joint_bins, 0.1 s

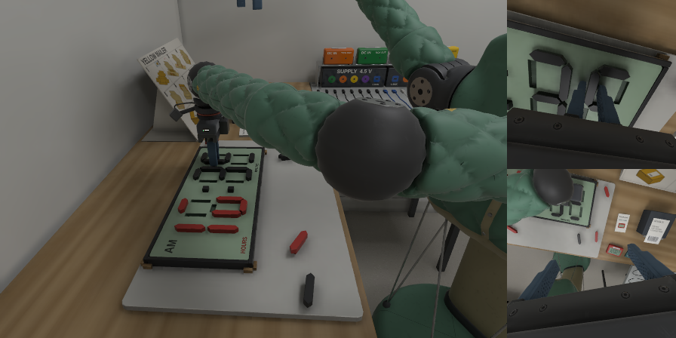R joints -4 126 31 110 -47 98 -146, 555 -419 408, 0 0 -100, 0 -100 0, 110. L joints 100 -7 -95 78 101 -86 61, 685 -360 43, -1 0 -100, -40 -92 0, 19. Torso joints 465. Camera 832 403 450, -28 -82 -50, -94 33 -3

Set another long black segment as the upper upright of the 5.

128 128 128 128 128 128 128 255 128 128 128 128 128 128 128 55 128
